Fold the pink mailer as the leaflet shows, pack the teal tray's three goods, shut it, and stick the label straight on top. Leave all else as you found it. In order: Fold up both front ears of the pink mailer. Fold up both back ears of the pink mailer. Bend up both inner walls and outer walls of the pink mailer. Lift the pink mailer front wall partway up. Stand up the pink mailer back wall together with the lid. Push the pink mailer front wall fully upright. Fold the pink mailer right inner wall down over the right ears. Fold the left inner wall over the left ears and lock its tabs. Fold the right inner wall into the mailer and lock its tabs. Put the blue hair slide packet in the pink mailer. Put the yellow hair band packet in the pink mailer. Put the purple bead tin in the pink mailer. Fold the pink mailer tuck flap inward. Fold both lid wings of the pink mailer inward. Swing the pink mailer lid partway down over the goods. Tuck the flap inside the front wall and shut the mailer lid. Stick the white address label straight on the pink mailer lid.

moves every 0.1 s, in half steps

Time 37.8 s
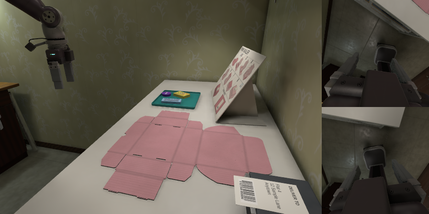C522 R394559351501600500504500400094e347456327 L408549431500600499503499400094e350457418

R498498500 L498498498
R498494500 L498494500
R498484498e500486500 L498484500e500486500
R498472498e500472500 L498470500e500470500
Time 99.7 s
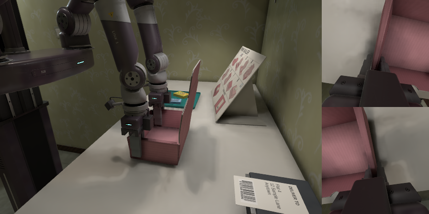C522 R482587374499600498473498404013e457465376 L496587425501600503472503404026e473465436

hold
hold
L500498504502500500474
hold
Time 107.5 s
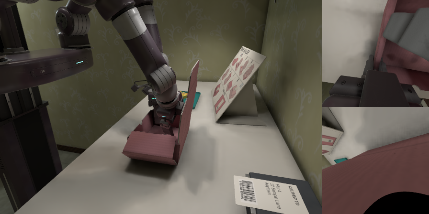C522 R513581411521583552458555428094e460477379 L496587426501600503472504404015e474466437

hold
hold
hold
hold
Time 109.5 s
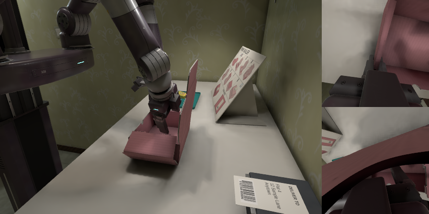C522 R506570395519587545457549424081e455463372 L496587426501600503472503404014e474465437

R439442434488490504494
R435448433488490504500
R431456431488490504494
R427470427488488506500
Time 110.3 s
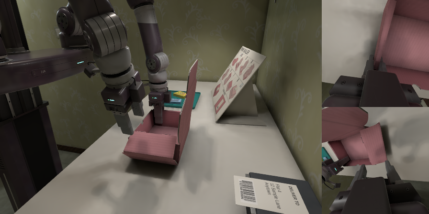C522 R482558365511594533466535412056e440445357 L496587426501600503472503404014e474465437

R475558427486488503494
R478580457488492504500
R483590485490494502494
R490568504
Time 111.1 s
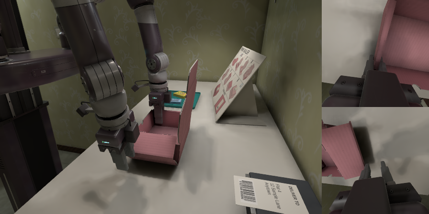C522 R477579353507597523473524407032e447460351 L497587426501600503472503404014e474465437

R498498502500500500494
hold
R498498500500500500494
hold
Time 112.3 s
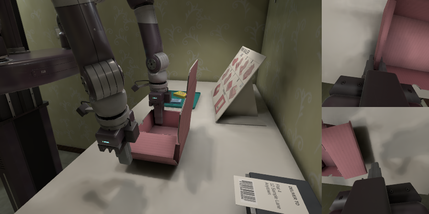C522 R477579353506597523473524407000e447460351 L497587426501600503472503404014e474465437

R512502543500500500536
R510500540510500496500
R505494522524500493540e503510478 Le498502498
R503494514530500491523
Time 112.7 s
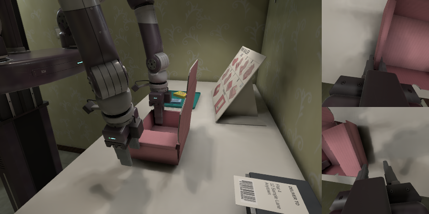C522 R479579360508595531474532409045e448461353 L496587426500600503472503404014e474465437

R503492514532500489527
R503490518528500491500
R503488518522500493494
R507490530510500496500
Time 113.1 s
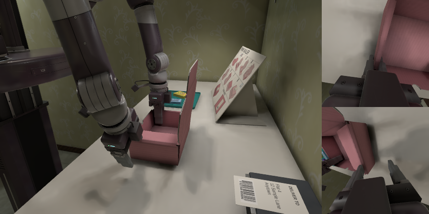C522 R480578363513587547476549416072e447464347 L496587426501600503472503404014e474465437

R510492542496500500485
R510496548482500505500
R508500542470500509494
R505504532464500511500
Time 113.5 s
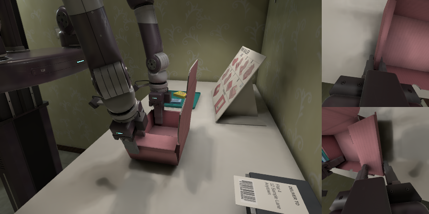C522 R483577372511591539475541412047e449461358 L496587426501600503472503404014e474465437

R503510524464500511494
R501520514464500511500
R498530506464500511500
R496538498466500511500
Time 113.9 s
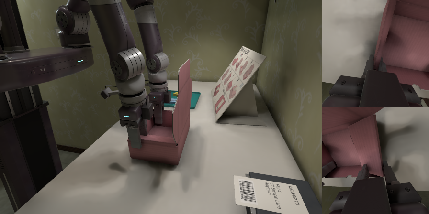C522 R484577376505598517473518405044e454457370 L496587426500600503472503404014e474465437

R496548494472500511496 L500498500
R502502498500500500510 L502500498500500500500
R502502496504500498500
R504504494498500500489
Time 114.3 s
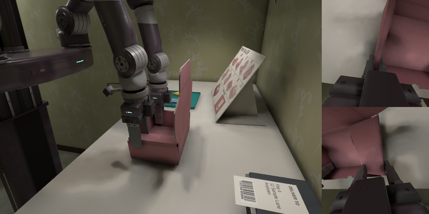C522 R485577376504599511474512404054e454456372 L497587426500600502472502404014e474465437

hold
hold
hold
R496498500
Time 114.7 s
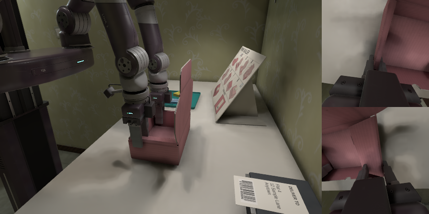C522 R485577376503600509474510404044e455456373 L497587426500600502472502404014e474465437

hold
hold
hold
R496494502496502502500
R494490506492504502500
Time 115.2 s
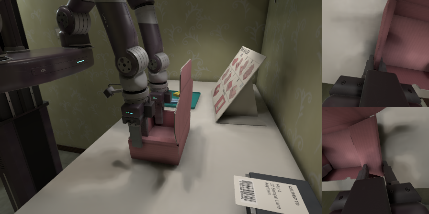C522 R484577376502600508473508404044e455456373 L497587426500600502472502404014e474465437

R496490508490502504500
R498496508488500504500
R500506504490500504500
R500514502494500502500
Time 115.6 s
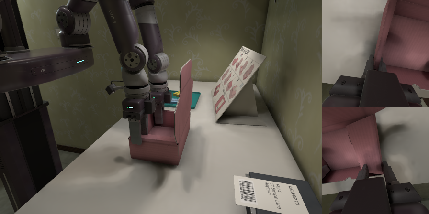C522 R484577377500600500472500404044e455456377 L497587426500600502472502404014e474465437

R498520498
R496524496
R496516496
hold
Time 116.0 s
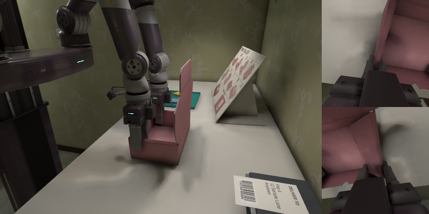C522 R484581377500600499472499404044e457459377 L497587426500600502472502404014e474465437

R498500502500500500497
R498500502500500500496
hold
hold
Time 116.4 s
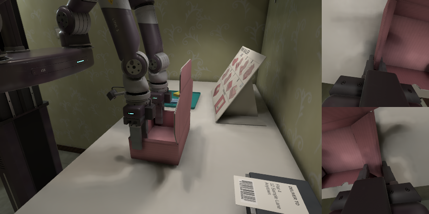C522 R484581377500600499472499404040e457459377 L497587426500600502472502404014e474465437

R498510500500500500497
R498520498500502500494
R498524496
R498524498500500500495
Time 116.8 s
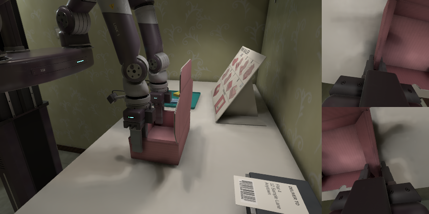C522 R484584376500600499472499404034e458462377 L497587426500600502472502404014e474465437

R496520496
R496518494498500500493
R495510486496500500500
R495504484494500502500
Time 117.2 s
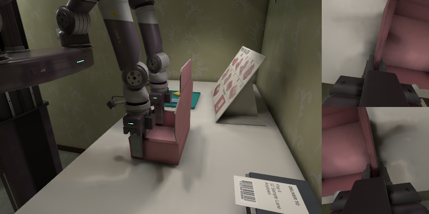C522 R484587375500600499472499404024e459465376 L497587426500600502472502404014e474465437

R494498488494500502500
hold
hold
hold
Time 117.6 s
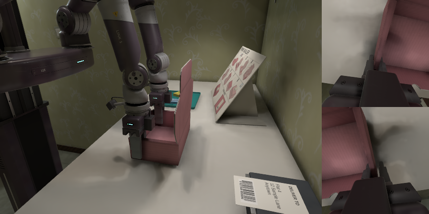C522 R483587373499600496472496404024e459465376 L497587426500600502472502404014e474465437

hold
R498498498500500500476
hold
hold
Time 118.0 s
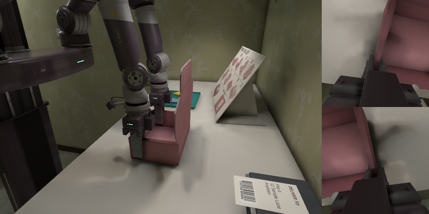C522 R483587373499600496473496404013e459465376 L497587426500600502472502404014e474465437

hold
hold
hold
L500500504504500498520
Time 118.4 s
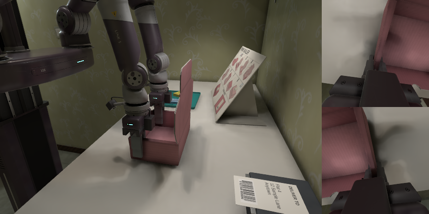C522 R483587373499600497473497404013e459465376 L497587426500600502472502404016e474465437

L502494506504500498523
L502472504
R498500500 L500448502502500498503
L498438500
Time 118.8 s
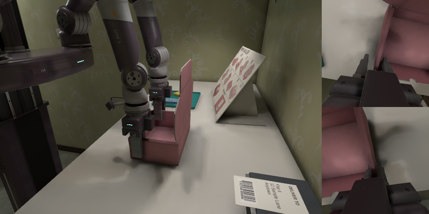C522 R483587373499600497472497404013e458464375 L497582426501600504472504404040e472461437

L498436496500500500522
L509440472490506500500
L520446443478512499519
L531464417468520499500
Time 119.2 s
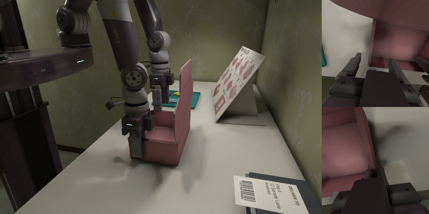C522 R483587373499600497472497404013e459465375 L500569418502600494467495406081e468451439

L534482403462520500509
L528502399460504504500
L516516405461486512500
L504530412465468523500
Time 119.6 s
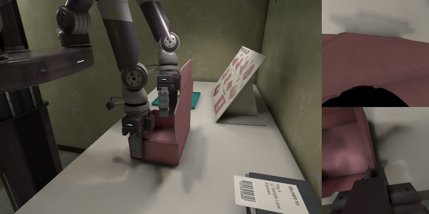C522 R483587373499600497472497404013e459464375 L505570398497594467469468410090e471458437

L497536418467456529504
L489536416473460525500
L485532417481472517500
L486524441490486508500
